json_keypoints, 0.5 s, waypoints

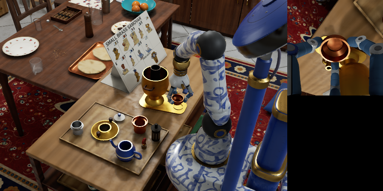R 299 -190 140, 1 0 -100, 98 18 1, 52, tips 0 -35 146, 29 17 146, -29 17 146. Base. Camera -138 959 1209, 36 -67 -65, -88 -48 0
{"arm": {"points": [297.6, -190.4, 260.2, 263.8, -196.2, 139.7, 334.4, -183.5, 140.6], "thumb": [0.0, -34.5, 146.0], "index": [29.2, 16.7, 146.0], "middle": [-29.1, 16.6, 146.0]}, "base": [0.0, 0.0, 0.000]}

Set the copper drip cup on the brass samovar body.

{"arm": {"points": [270.2, -275.2, 198.7, 241.3, -278.6, 78.8, 298.3, -273.2, 78.6], "thumb": [0.0, -25.3, 143.6], "index": [16.5, 9.7, 141.8], "middle": [-16.4, 9.8, 141.8]}, "base": [-0.1, 0.0, 0.000]}
